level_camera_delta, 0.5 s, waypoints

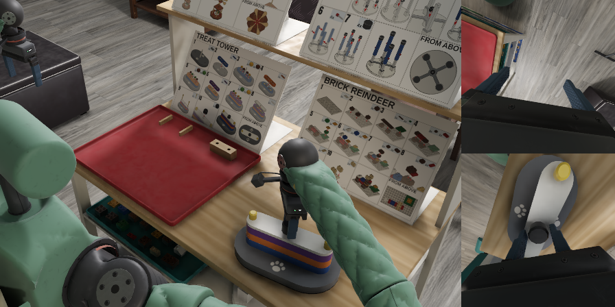R 152 868 847, 0 100 0, -6 0 100, 46. L -639 763 1384, 0 100 0, -86 0 52, 110. Camera 989, 1 61 79, 100 -1 0

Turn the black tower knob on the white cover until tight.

R500501500500374500500 L500500500500500500500
